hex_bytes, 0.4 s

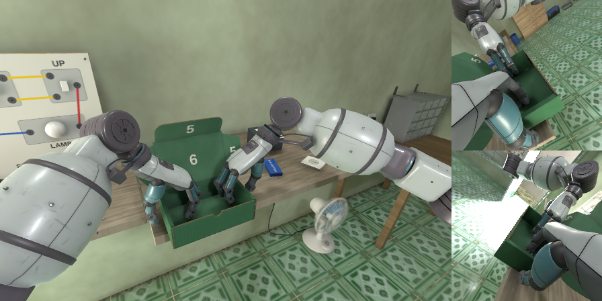R 47 395 504, -9 99 5, -89 -6 -45, 32, tips 22 37 153, 30 89 155, 6 90 154. L -128 403 424, -9 100 -3, -89 -9 -45, 65, tips 22 -15 153, 30 -99 154, 6 -102 154. Base. Camera 1250, 1 46 89, 100 -2 0

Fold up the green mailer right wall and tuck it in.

7FA7EA7FD7647F980EC547FD83080080080080080080080080080080080080080076C8008008007FF7F2807800800800800800800
